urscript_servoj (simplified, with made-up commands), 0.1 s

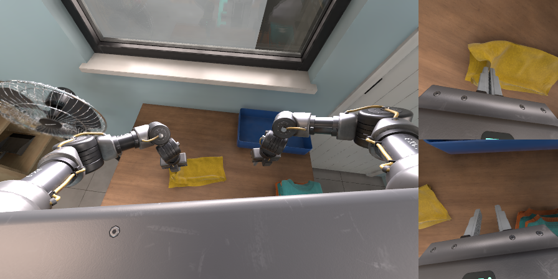R joints 56 38 -98 100 -63 -31 146, 388 -256 101, 0 0 -100, 1 -100 0, 31. L joints 44 20 -83 84 -73 -40 150, 395 136 64, 0 0 -100, 8 -100 0, 2. Torso joints 938. Base. Camera 115 -4 856, 48 -3 -88, -6 -100 0
right: servoj([0.9694, 0.6589, -1.7184, 1.7419, -1.1070, -0.5457, 2.5523])
right: rq_move(183)
left: servoj([0.7750, 0.3452, -1.4528, 1.4674, -1.2679, -0.7050, 2.6182])
left: rq_move(250)
set_torso([0.938])
set_base([0.000, 0.000, 0.0000])

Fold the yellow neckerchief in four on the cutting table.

left: servoj([0.7538, 0.3670, -1.4603, 1.4451, -1.2027, -0.7113, 2.5573])
left: rq_move(243)
